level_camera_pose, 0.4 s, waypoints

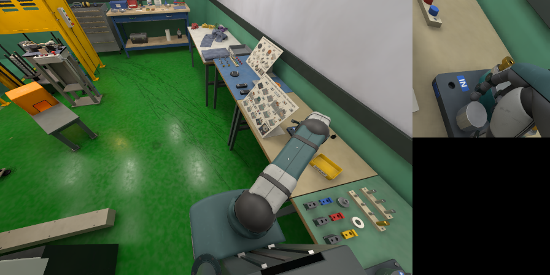R 664 768 626, -1 100 0, 71 1 71, 21, tips 2 21 124, 29 71 125, 6 44 70. Base. Camera 818, 0 80 60, 100 0 0
R666692406499600500571501571021t500500500i500500500m500500500 B500500500

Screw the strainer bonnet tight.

R666692406499600500571501571000t505517500i498483498m500500502
